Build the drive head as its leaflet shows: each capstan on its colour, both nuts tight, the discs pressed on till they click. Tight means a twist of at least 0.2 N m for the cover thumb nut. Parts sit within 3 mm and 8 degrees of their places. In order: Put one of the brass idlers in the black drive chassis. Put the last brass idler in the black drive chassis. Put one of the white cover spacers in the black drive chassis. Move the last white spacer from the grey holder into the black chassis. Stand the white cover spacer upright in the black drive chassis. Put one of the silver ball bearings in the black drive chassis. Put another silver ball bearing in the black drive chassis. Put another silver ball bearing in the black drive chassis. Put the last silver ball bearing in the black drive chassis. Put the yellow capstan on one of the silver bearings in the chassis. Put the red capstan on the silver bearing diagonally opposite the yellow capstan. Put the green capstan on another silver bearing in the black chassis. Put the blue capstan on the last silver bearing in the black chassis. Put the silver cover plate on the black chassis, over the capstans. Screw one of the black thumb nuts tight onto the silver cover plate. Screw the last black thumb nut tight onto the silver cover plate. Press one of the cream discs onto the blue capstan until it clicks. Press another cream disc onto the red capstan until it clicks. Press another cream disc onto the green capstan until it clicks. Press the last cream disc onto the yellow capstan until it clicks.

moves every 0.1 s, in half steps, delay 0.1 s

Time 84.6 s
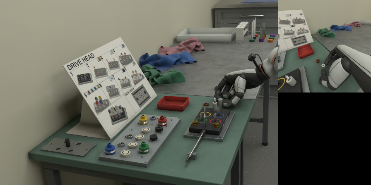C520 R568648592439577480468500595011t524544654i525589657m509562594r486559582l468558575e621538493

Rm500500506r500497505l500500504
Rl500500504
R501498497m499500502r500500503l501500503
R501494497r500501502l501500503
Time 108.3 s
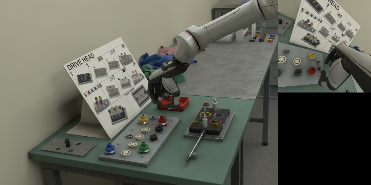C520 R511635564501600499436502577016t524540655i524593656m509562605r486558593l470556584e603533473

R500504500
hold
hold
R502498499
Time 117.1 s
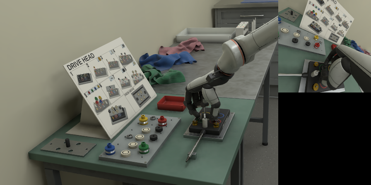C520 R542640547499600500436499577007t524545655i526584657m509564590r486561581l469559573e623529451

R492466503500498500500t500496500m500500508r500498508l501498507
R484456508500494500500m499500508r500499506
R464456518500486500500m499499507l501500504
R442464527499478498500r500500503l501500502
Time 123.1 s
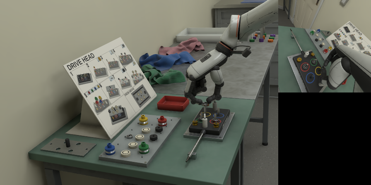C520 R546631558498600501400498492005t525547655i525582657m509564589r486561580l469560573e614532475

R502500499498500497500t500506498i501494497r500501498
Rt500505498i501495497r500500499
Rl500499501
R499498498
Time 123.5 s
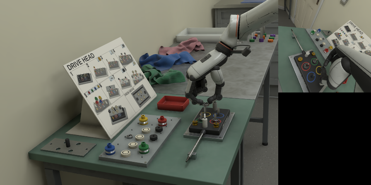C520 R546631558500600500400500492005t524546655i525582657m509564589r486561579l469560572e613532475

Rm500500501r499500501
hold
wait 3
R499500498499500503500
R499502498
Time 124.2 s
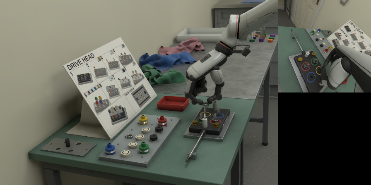C520 R546631558500600500400500492005t524546655i526582657m509564590r485561580l468559573e613532475

R500506500
R502508499
R501510497
R501510497501500502500
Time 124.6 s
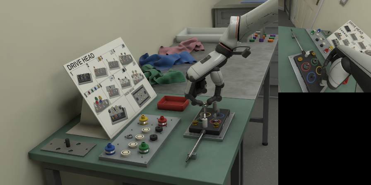C520 R546633558499600499400499492005t524546655i526582657m509564590r485561580l468559573e613532476

R500510500
R500510500
R500510500
R501510497
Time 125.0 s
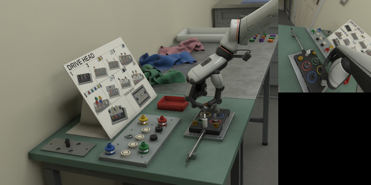C520 R546635558498600500400498492005t524546655i526582657m509564590r485561580l468559573e613532477

R501510497
R502510499
R500510500
R499510498
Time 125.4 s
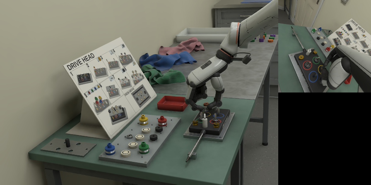C520 R546637558498600500400498492005t524546655i526582657m509564590r485561580l468559573e613533477

R501510497
R502510499
hold
hold
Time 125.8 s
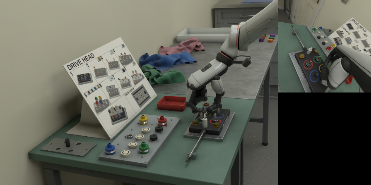C520 R546640558498600500400498492005t524546655i526582657m509564590r485561580l468559573e612533478

Ri501496498
R502498499t500502499i500498499
Rt500499500i500501500
R499494498t500498500
R499486498t500497500i500502500
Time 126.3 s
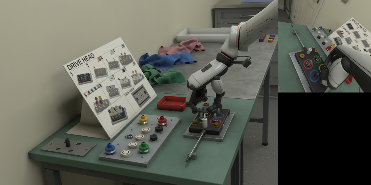C520 R546640558498600500400498492005t524546655i526582657m509564590r485561580l468559573e612533478

R499478498t500495500i499507500m500499504r500499502l500499502
R491464496500496500500t500494500i499510500m500499508r500500505l502496504
R477452491500492500500t500497500m500500508r500499506l501498507
R456452483500484500500m500500508r500499504l501499504
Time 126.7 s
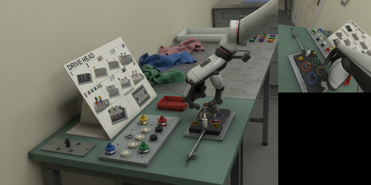C520 R544634558498600500400498490015t524540655i525591657m509562596r485560584l469556576e613533477

R435462475500476500500m500499507r501496506l501500503
R418482471499470498500r501497505l501500502
R409498468499466498500m500500503r500498505l501500502
R402510465500464500500l500500502
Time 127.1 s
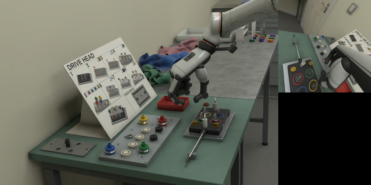C520 R530628552499600500404499471016t524540655i525593657m509562604r486556591l470556581e609534479

R402514465500466500500m500500501r500501502l500500503
R405516465498466501500
R402516465499464503500l501500502
R405516465499466503500
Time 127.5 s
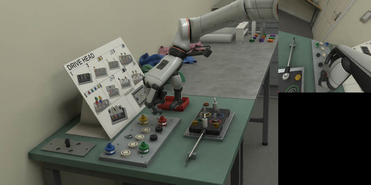C520 R508631545501600500415500447016t524540655i525593657m509562605r486557593l469556584e597539487

R405514465499466503500
R410514467501466502500
R413512467501468502500
R428510472501474502500
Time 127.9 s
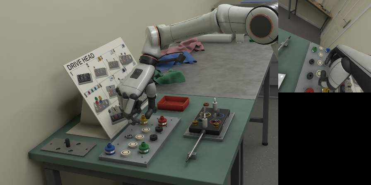C520 R488634537501600500433501426016t524540655i525593657m509562605r486557594l470556584e581550494

R449508480499482503500
R474504488499490503500
R491502496
hold
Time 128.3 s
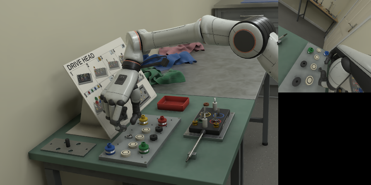C520 R478636534500600500442501418016t524540655i525593657m509562605r486557594l470556584e571559497

hold
R502498499500500500500
hold
hold
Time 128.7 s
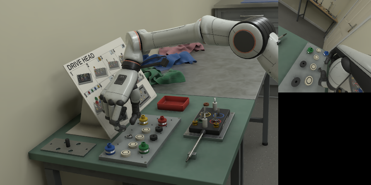C520 R477636533500600500442500418016t524540655i525593657m509562605r486557594l470556584e571559497

hold
R502512499
R502524499
R502534499
R502532499
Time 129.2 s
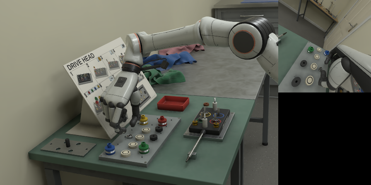C520 R477639533500600500442500418016t524540655i525593657m509562605r486557594l470556584e570560498

R502524499
R502512499
R502504499
hold
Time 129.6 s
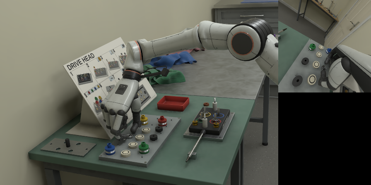C520 R477645533500600500442500418016t524540655i525593657m509562605r486557594l470556584e570561498

hold
hold
Rt500505500i500494500
hold
Ri500494499
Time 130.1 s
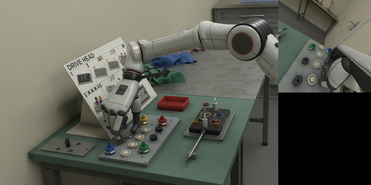C520 R477645533500600500442500418014t524541655i525592657m509562605r486557594l470556584e570561498

Rt500502499i501494499
Ri501494500
Rt500502500
Rt500503500i500495500
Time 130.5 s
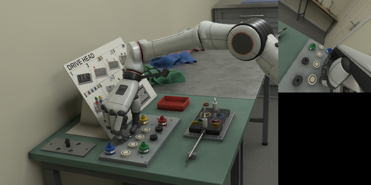C520 R477645533500600500442500418006t524546654i525584657m509562605r486557594l470556584e570561498

Rt500500499i500498499
Rt501503498i501495497m500500498r499500498l500500498
Rt501505498i501495497m500499495r500500496l501500496
R502492499t501505498r500500496
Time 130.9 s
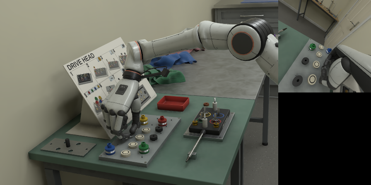C520 R477645533500600500442500418005t524546654i526582656m509561605r486557593l470556584e570561498

R502480499t501507497i501494498m500500495r500500496l501501496
R507464500t501508497m500500495r500500496l500501497
R518450503t501506498i501495498r500500496l500501497
R538444507500504500500t500505498i500496498m500500496r500501496l500501497
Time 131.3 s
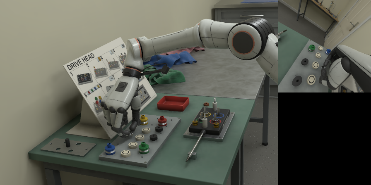C520 R478641534500600500442500418004t525546654i526582657m509561598r486557588l470557579e571559498

R560448512500506500500m500500496r500501496l500501497
R580462518500508500500i501495498m500501496r499501496l500501497
R597480522499508498500t501506498i501494497m500501497r499501497l500501497
R604492522497510499500t501507498i501493497m500501497r499502498l500501498
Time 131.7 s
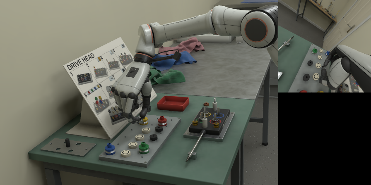C520 R490631537499600501439500421004t524546655i526582657m509561593r486558583l469558575e580551494

R605498524499510498500t501508497i501492496m500502498r500502498
R605500524498510497500t501509496m500502498l500501499
R607500523498508497500t501510495i502491495r500502498
R608500524498508497500
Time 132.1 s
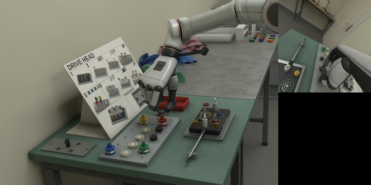C520 R512630542499600500433499426005t524546655i526582657m509564589r486560580l469559573e593542491

R604500522498510497500t501510496
R605500524500510496500
R605498524501510497500
R602500523501510497500
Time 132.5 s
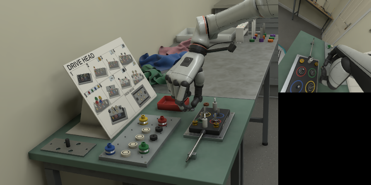C520 R534630547499600500428499431005t524547655i526582657m509564589r486561579l469560572e603538487

R590504519498508497500
R566506515498506497500
R544506510
R524504504
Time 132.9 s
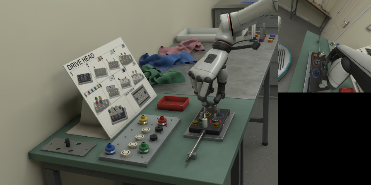C520 R553631552498600500424498436005t524547655i526582657m509564589r486561579l469560572e610536485

hold
R502500499t501507497i501493497
Rt501505498i501496498
hold
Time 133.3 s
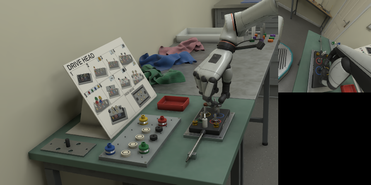C520 R556631553499600500423499436005t524547655i526582657m509564589r486561579l469560572e611536485

Rm500500501r500500501
Rl501499501
hold
hold
R502500499497500502500
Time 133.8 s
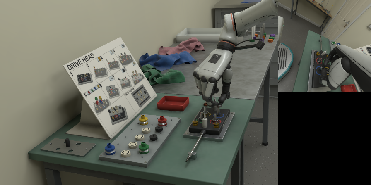C520 R557631553500600500423500436005t524547655i526582657m509564590r486561580l469559573e611536486

R501502502491500508500
R501504502489500509500
R501508502i500495498
R499510498
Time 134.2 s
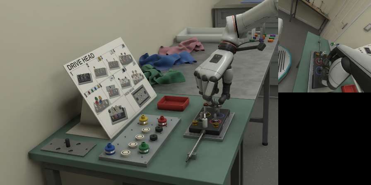C520 R556632553495600495424493436005t524547655i526582657m509564590r486561580l469559573e611537489

R501510497
R501510497
R502510499
R502510499
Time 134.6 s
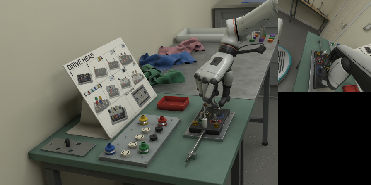C520 R556634553495600494424492436005t524547655i525582658m509564590r486561580l469559573e610537490

R500510500
R499510498
R501510497
R501510497
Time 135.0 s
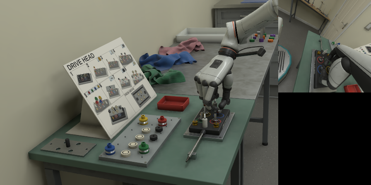C520 R556637553495600494424492436005t525547655i525582658m509564590r486561580l469559573e610538490

R500510500
R500510500
R501510497
R501506497
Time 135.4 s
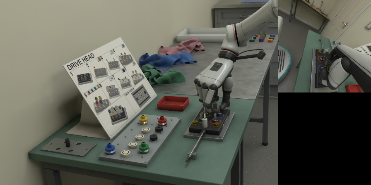C520 R556639553495600494424492436005t525547655i525582658m509564590r486561580l469559573e610538491

hold
Ri501495497
Rt500506497i501494497
Rr500500499
Rt500503499i500497499
R502498499t500499500i500501500r499500500
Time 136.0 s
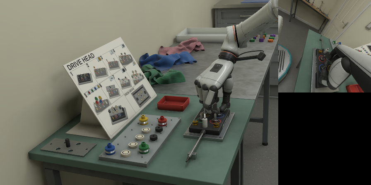C520 R556640553495600494424492436005t525547655i525582657m509564590r486561580l469559573e610538491

Rr500500501
R500496500t500498500i500502500r500500501
R499490498t500497500i499504500m500499502r500500501l500499501
R499482498t500495500i499508499m500499507r500497504l500499502
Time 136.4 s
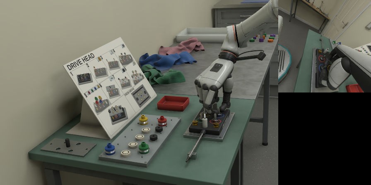C520 R556640553495600494424492436007t525545655i525583657m509564590r486561581l469559573e610538491

R493468500500502500500t500497500m500499508r500497506l501498508
R483456499500504500500t500499500m500500509r500499504l501498507
R461456501502508499500m500499508r500500503l501499503
R438460503502514499500t500501500m500498505r500500503l500500502
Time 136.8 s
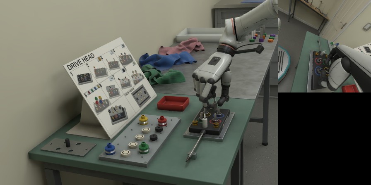C520 R554632553495600494422493438013t524542655i525591656m509563600r486558587l469556580e610537489

R419476506502520499500m500500503l501500502
R407494509502522499500m500500502r500500503
R399510509503522498500r500500503l501500502
R399516509504524500500r500500503l500500502
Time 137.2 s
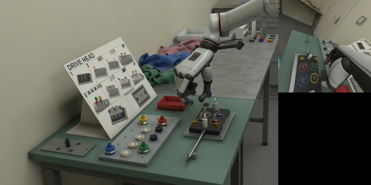C520 R535629555497600495414495449012t524543655i524591656m509562605r486558590l470556582e606538489

R398516507506524501500r500500503
R401516508506524501500r500499502
R399516509506524501500
R400514511506524501500
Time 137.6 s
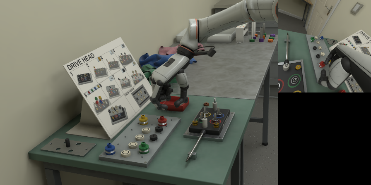C520 R513633557500600497406499465012t524543655i524591656m509561605r486557594l469556584e598541492

R408512508507522503500
R419508506507518503500
R439506505505514504500
R462504503504510502500
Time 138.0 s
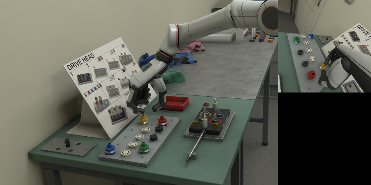C520 R494636559501600499402501480012t524543655i524591656m509561605r486557594l469556584e589545494

R484502501
R496500500502502503500
hold
hold
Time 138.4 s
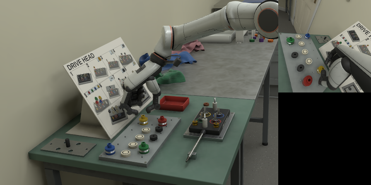C520 R490636560501600500401500483012t524543655i524591656m509561605r486557594l469556584e587547494

hold
R502508499t500501500i500499500
R502520499
R503522498t500505498i501495498m500500498r500500498l501500499
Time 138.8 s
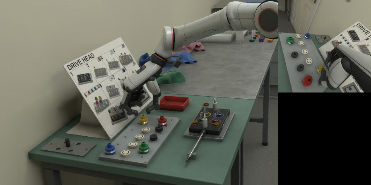C520 R490638560500600500401500483012t525543655i525591656m509561605r486557594l469556584e587547494

R501516497t500501500i500498500m499500500r499500500l501499501
R501506497t500503499i500497499l501500500
Rt501509496i502491496m500501498r500501497l500500498
Rt500499500i500500501m500501501r500501500l500500501
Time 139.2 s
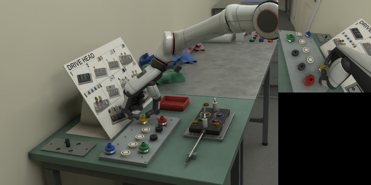C520 R490641559500600500401500483007t525546654i525588656m509561604r485557593l470556584e587547495

R502498499t501504499i501494499m500500499r500500499l500500499
Rt500504500i500495499m500500495r500500496l501501496
Rt500507498i501493497m500500495r500500496l501501496
Rt500506498i501494498m500500495r500500496l501501496
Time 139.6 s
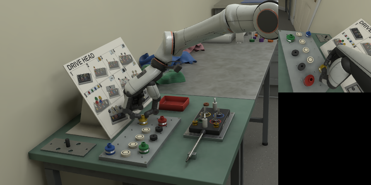C520 R490641559500600500401500483000t525551653i526582654m509562600r486557589l470556581e587547495

Rt501507498i501493498m500500496r500501496l501501497
Rt501507498m500500496l501501497
R502492499t501508497i501492497m500500496r500501496l500501497
R504486500t501509497m500500496r500501496l500501497
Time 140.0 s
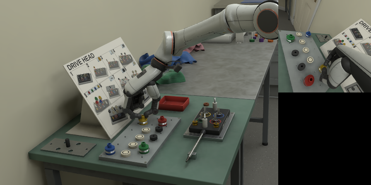C520 R490641559500600500401500483000t525552653i526581655m509562595r486558585l470558577e587547495

R513476499m500500496r500501496l500501497
R527466497i501491496m500501497l500501497
R549460495i502491496m500502498r499502498
R571460496498500501500
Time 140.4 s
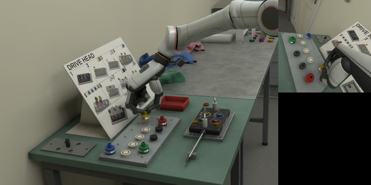C520 R494635559500600500401500483000t524552653i526581656m509563590r486559581l469559573e589545493

R588460497499500503500
R598464498
R603470494498500501500
R604480496
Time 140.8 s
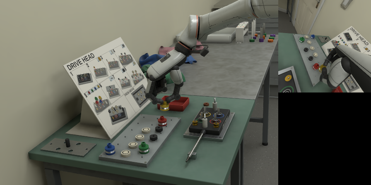C520 R513627559497600501401497483000t524552654i526581656m509564590r486560580l469559573e600538486

R607490497497498499500
R601500495
R594508495497500499500
R581510497
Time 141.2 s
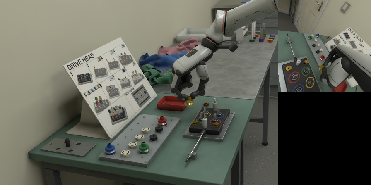C520 R535626559495600501402495483000t524552654i526581656m509564590r486560580l469559573e610534479

R557508497
R534506498
R515504498
hold
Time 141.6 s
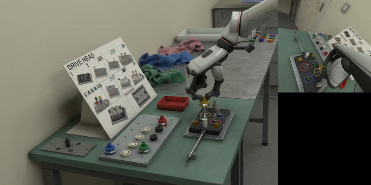C520 R546628558495600500402495483000t524552654i526581656m509564590r486560580l469559573e614532477

hold
R500498500
hold
hold
hold
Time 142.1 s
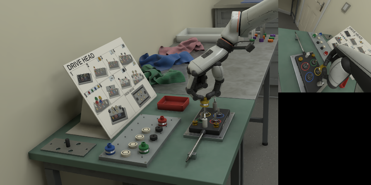C520 R546628558495600499402495483000t524552654i526581656m509564590r486560580l469559573e613532477

R499500498500500496500t502509496m500500499r500501499
R499500498501500487500
R497504499503500486500
R499506498
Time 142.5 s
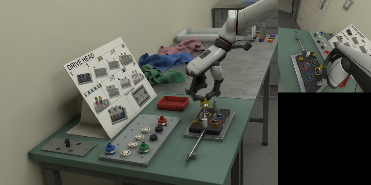C520 R546628558501600500401501483000t525552654i526581656m509564589r486561580l469559572e613533477

R501510497
R502510499
R502510499
R500510500
